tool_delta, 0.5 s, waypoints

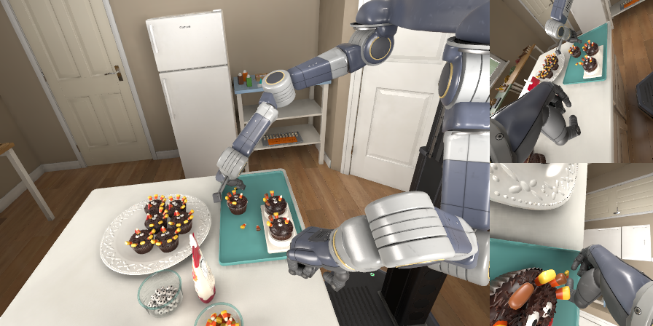R -82 560 772, 41 82 41, -79 8 61, 9, tips 18 30 107, 18 64 108, 7 44 74, -10 40 66, -21 39 59. L 90 428 303, -1 100 0, 62 0 -78, 9, tips 18 -30 106, 18 -65 108, 7 -43 74, -10 -40 66, -22 -39 59. Base. Camera 575, -5 52 86, 100 10 0

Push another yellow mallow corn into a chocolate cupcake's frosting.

R506503508500500500491t499505500i501491500m500500500r500500499l500500501 L500500500500500500501t500500500i500500500m500500500r500500500l501500500 B500500500
